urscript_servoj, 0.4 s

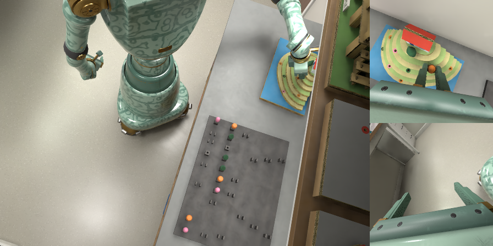R joints -2 20 -98 28 -83 51 25, -215 -260 529, -81 25 -53, 53 71 -47, 110. L joints 30 59 -20 112 81 -128 124, 463 472 957, 26 41 -88, 83 -56 -2, 20. Torso joints 343. Base. Camera 759 -320 1945, -27 24 -93, 42 90 11
servoj([-0.0371, 0.3512, -1.7037, 0.4890, -1.4515, 0.8940, 0.4425]) # right
rq_move(0) # right
servoj([0.5155, 1.0276, -0.3509, 1.9466, 1.4175, -2.2329, 2.1702]) # left
rq_move(208) # left
set_torso([0.343])
set_base([0.000, 0.000, 0.0000])

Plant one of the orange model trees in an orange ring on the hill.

servoj([0.5009, 1.0202, -0.3528, 1.9384, 1.3868, -2.2056, 2.1540]) # left
rq_move(213) # left
set_base([0.000, 0.000, -0.0001])
